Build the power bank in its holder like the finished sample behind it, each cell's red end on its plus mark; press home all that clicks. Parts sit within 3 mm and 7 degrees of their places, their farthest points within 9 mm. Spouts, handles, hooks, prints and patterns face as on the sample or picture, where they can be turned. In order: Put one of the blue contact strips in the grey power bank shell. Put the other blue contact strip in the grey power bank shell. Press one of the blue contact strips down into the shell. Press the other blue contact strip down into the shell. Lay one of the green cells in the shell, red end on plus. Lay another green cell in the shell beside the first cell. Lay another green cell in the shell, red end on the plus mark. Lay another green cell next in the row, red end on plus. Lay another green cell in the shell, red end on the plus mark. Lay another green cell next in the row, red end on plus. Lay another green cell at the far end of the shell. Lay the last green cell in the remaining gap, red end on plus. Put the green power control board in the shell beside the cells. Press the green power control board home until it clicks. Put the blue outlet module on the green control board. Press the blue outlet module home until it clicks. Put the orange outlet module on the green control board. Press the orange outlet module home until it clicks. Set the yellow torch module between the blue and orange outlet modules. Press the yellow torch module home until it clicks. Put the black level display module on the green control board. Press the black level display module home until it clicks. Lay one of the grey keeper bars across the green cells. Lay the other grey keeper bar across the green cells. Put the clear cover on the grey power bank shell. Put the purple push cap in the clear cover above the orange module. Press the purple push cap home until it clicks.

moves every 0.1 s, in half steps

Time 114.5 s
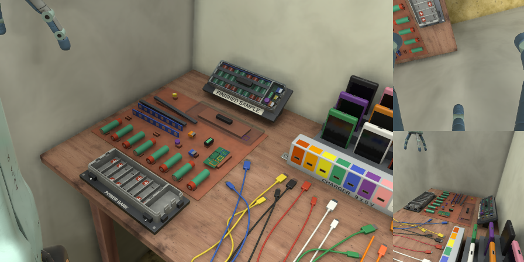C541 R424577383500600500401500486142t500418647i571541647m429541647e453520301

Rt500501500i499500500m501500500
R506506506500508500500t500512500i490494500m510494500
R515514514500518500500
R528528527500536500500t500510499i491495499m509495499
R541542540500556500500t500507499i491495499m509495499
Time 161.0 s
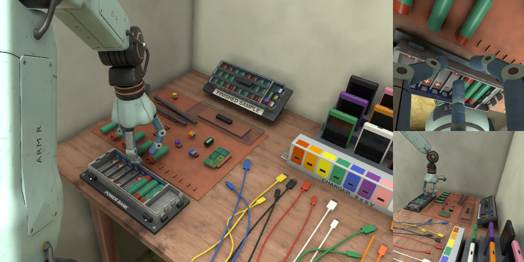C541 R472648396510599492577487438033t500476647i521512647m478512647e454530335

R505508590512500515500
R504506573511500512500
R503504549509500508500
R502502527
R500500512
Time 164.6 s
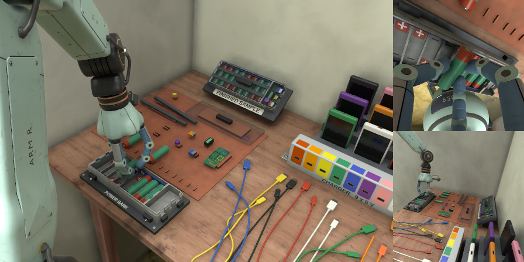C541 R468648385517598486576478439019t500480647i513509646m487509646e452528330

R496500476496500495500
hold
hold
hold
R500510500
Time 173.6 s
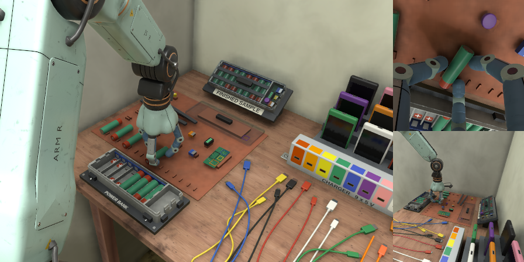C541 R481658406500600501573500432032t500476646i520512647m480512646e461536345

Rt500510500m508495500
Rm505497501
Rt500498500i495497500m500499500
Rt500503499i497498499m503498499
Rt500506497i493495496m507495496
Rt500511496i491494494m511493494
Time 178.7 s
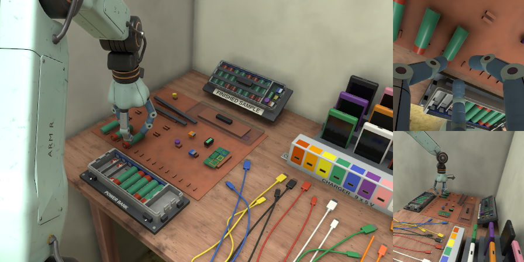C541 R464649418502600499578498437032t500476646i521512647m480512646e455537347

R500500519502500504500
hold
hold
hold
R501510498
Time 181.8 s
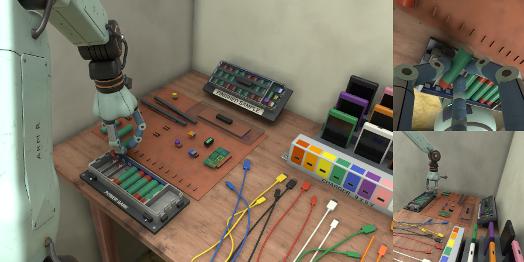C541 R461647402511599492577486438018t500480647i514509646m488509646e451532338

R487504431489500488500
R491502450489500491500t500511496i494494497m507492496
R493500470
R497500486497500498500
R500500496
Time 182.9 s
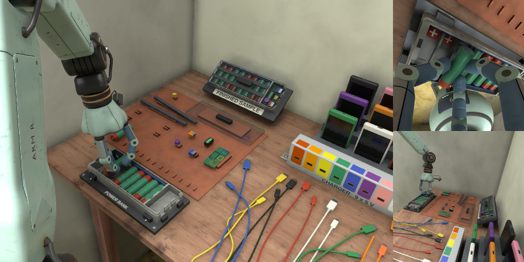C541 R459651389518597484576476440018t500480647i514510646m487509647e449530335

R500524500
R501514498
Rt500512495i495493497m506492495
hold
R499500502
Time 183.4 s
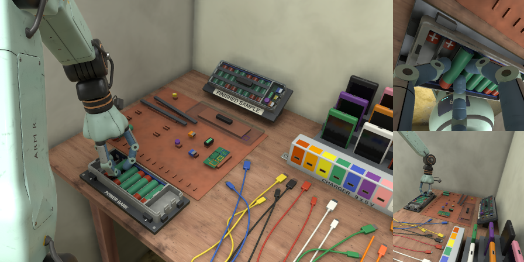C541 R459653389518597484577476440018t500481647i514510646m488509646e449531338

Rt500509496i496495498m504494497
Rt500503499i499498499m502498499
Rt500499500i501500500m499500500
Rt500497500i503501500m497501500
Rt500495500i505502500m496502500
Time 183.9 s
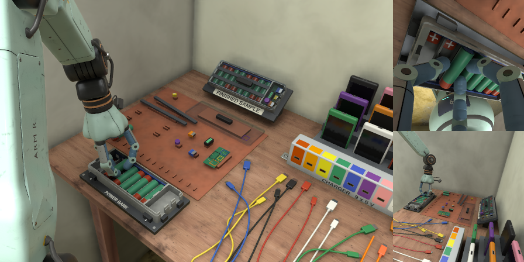C541 R459653389518597484577476440023t500478647i515511646m486511646e449531338

Rt500495499i507502500m492502500
Rt500498499i507502500m492502500
Ri507501500m492501500
R500498500t500501500i505501501m494501501
R499480502
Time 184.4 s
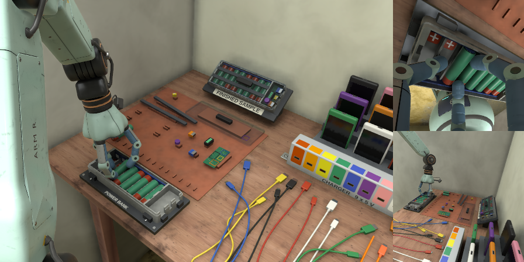C541 R459653389518597484577476440035t500476647i523513646m477513646e449531337

R498462511503500502500m499500501
R491468541507500507500i498499500m502499500
R483484572510500514500i497499500m503499500
R479498591512500515500
R479504595514502516500
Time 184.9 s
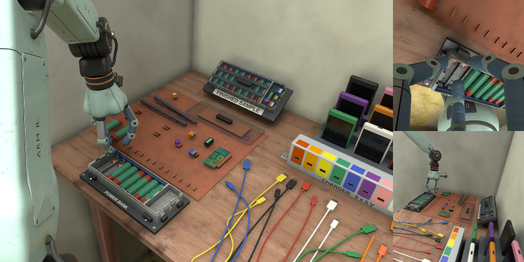C541 R455647406509599492578488439033t500476647i521512647m478512647e450533340

R477506598516502517500m501500500
R477506594516502517500
R477506590516502517500
R481506580515500514500
R486506560510500511500
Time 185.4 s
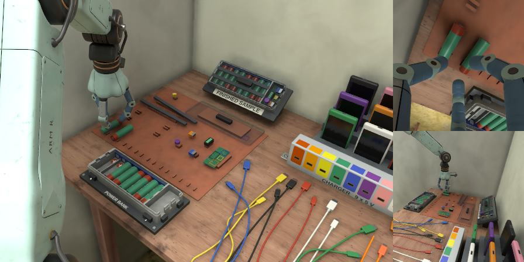C541 R448649430495600504578507437032t500476647i521512647m479512647e451541352

R492504540507500507500
R496502518
R499500506503500502500
hold
hold
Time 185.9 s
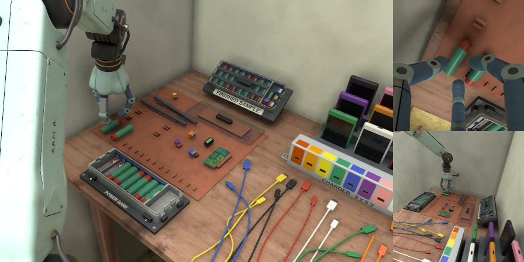C541 R447649434492599507577511438032t500476647i521512647m479512647e451544354

R501508498
R501518498
R500530500
R500536500
R498532499
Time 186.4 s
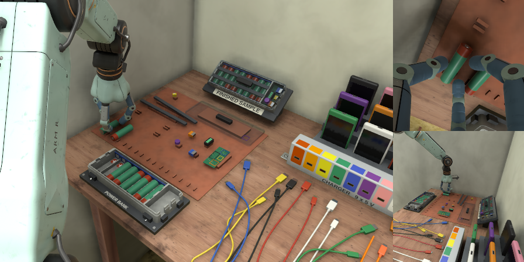C541 R447656434492599507577511437032t500476647i521512647m479512647e451546357

R498524499
R500512500
hold
hold
Rt500505500i491495500m505497500
hold
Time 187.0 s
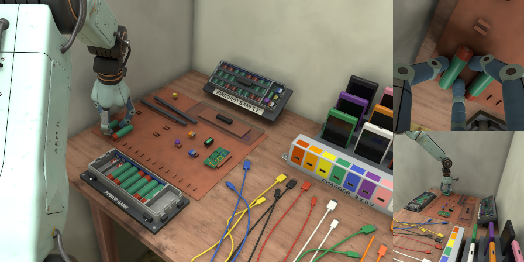C541 R447658434492599507577511437027t500478647i518510647m480512647e451547358

Rt500505500i495497500m505497500
Rt500500499i500500499m506496499
Rt500500499i501500499m506496499
Rt500504498i494496497m504496497
Rt500509498i489493496m508494496
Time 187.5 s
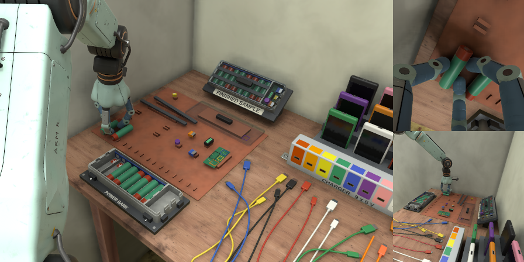C541 R447658434492599507577510438022t500479646i515509646m484511647e451547358

Rt500510497i488492495m510493494
R499496502
R500486500
R499470497
R501454494502500501500
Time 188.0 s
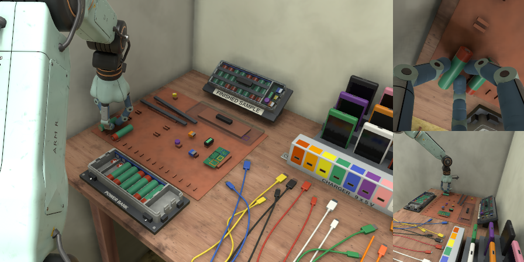C541 R447654434492599507577511438017t500480647i512509646m488509645e451545356

R504456474504500505500
R510472443507500511500
R513488419512500515500
R515496408514500516500
R514500405513500517500
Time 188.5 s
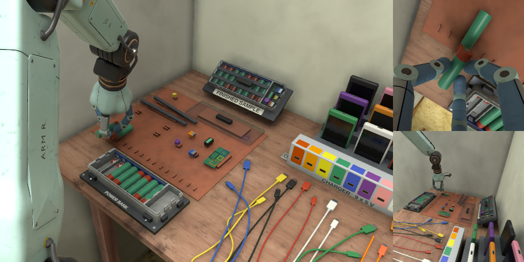C541 R450648415481597517575526439017t500480647i512509646m489509645e453533340

R514502405513500517500
R513502414511500516500
R512500427510500514500
R510500443508500510500
R505502461505498508500
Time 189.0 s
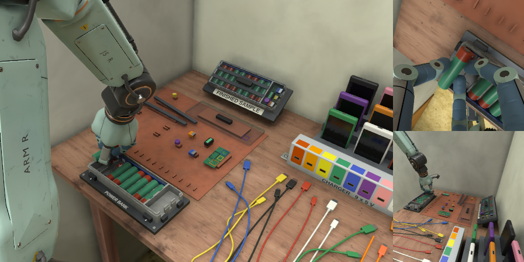C541 R453648396469591527571541442017t500480647i512509646m489509645e454526325

R503502476
hold
hold
R500500500500500500500
hold
hold
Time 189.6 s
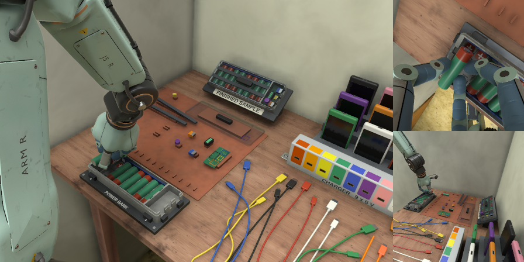C541 R454649393468591527570542443017t500480647i512509646m489509645e454525324

R502506501501498498500
R502512501
R502516501503498499500
R500514500
R500510500
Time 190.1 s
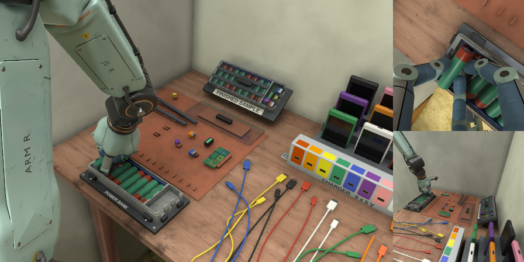C541 R454652394468591528571542444017t500480647i512509646m489509645e455526326

hold
hold
hold
Rt500508497i493494496m503496498
Rt500503498i500497498m498499500
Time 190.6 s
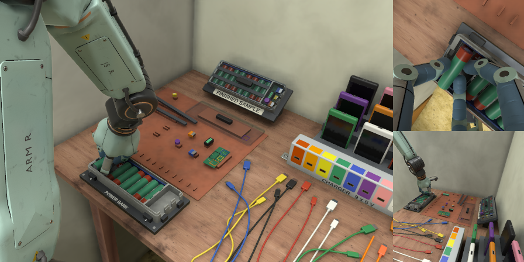C541 R454652394468591528572542444017t500480647i512509646m489509645e455526327

Rt500498499i506501500m493502502
Rt500496500i509503501m491503502
Ri509503501m491503502
Rt500498500
Rm495502501
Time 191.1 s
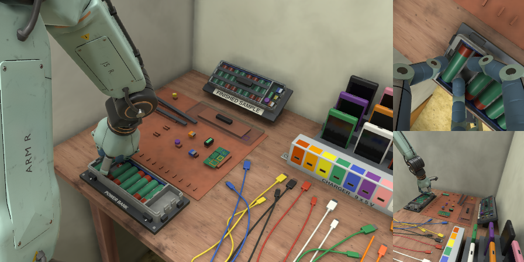C541 R454652394468591528572542445028t500476647i519511646m482511646e455526327

Ri504502501m495502501
R500492500500498500500i504502501m495502501
R499476502501494498500m494502501
R499470509505478492500i501500500m498501500
R499478521510452480500i499499500m501500500
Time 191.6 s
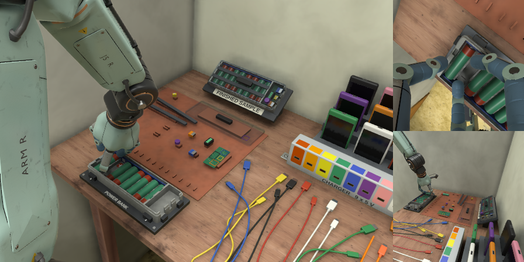C541 R454648395469591527577541451035t500476646i523513647m477513647e454525324

R499490532515430472500i498499500
R498500537517420468500m502499500
R498502537516416470500
R499502535513416471500
R498504537512414472500
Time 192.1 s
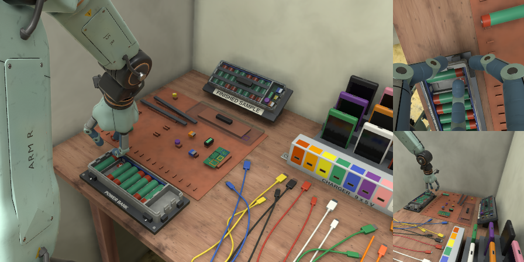C541 R454647404477595520596519523032t500476646i521512647m479512647e454527330

R498504537511414474500
R498502537510414476500
R498502537508412476500
R498504537507412478500
R499504535505412480500
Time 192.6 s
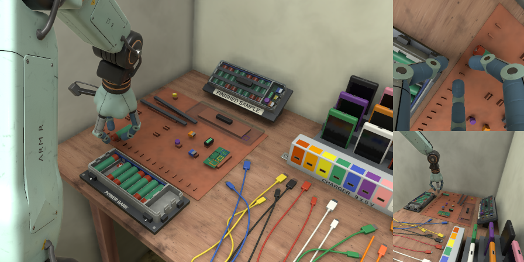C541 R453648414485598512549497587032t500476646i521512647m479512647e454532339

R499502535503410480500
R498502537502412482500
R498504537501410484500
R498504537500410486500
R498502534497414486500
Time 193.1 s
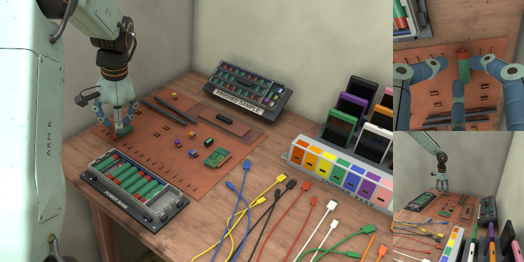C541 R453649423494600504465494594032t500476646i521512647m479512647e453538348

R500502531496420488500
R500502526496436491500
R498502518499456494500
R499500509499474497500
R501500503
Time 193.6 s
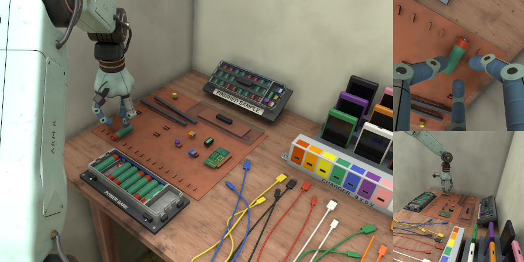C541 R453649429500600500424500565032t500476646i521512647m479512647e452543354

R500502500500498500500
hold
R500500500
R500504500
R500512500
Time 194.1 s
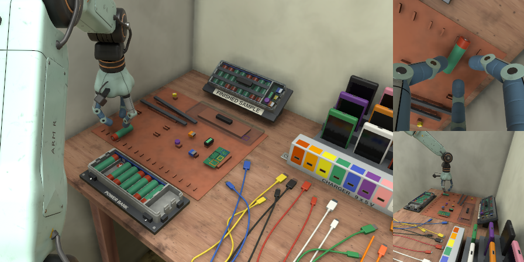C541 R453650429500600500422500563032t500476646i521512647m479512647e452543354

R500524500
R498534499
R498534499
R500526500
R500516500
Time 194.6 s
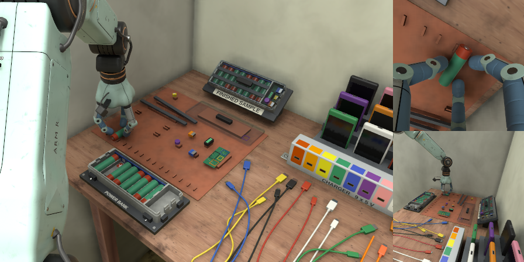C541 R453657429500600500422500563032t500476646i521512647m479512647e452546357

R500506500
hold
hold
Rt500506500i495497500m505497500
Rt500510500
Rt500502500i495497500m505497500
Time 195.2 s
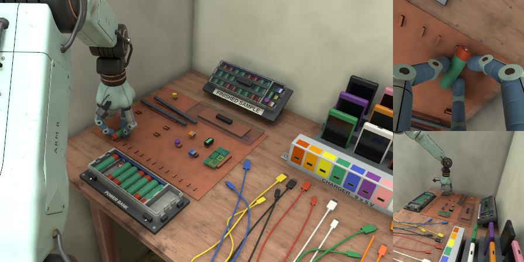C541 R453658429500600500422500563026t500479647i518510647m482511647e452546357

Rt500498499i494497499m506497499
Rt500504499i497499499m503498499
Rt500509497i495497497m505496497
Rt500513496i493495496m507494496
Ri492494495m508493495
